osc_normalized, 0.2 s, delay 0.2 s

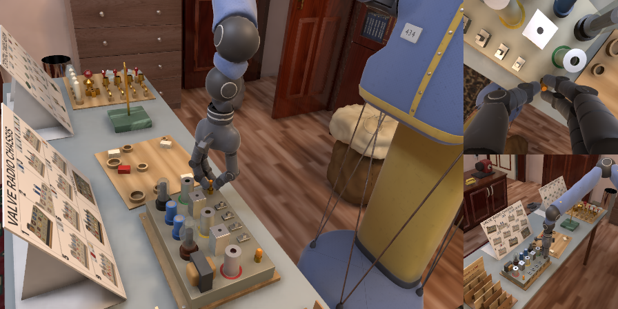R 762 -24 93, 2 -2 -100, 57 -82 3, 0, tips 0 -11 176, 15 13 179, -15 10 178. Base. Camera 1089 617 651, -42 -72 -55, -89 46 8

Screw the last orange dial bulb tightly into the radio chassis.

[0.006, 0.010, -0.008, 0.033, -0.040, -0.354, 1.00, 0.000, 0.000, -0.006, 0.000, 0.000, 0.000, 0.000, -0.007, -0.001, 0.000, 0.000, 0.000]
